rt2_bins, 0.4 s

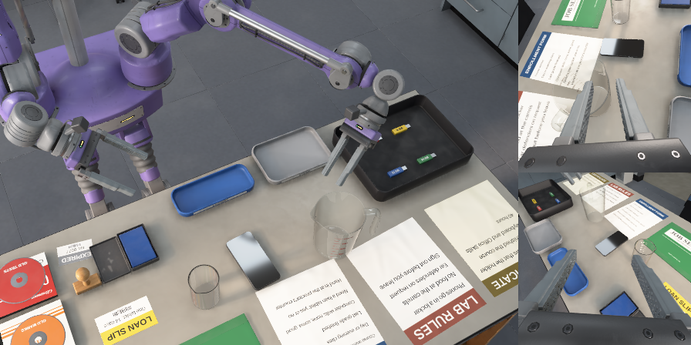R 427 -17 282, 48 70 -53, 77 -63 -12, 80. L 583 396 206, 26 -66 -70, -95 -30 -8, 32. Camera 1191 -144 1302, -51 29 -81, 46 89 2

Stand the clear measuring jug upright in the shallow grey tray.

0 128 128 128 128 128 128 0 135 112 108 128 128 126 152
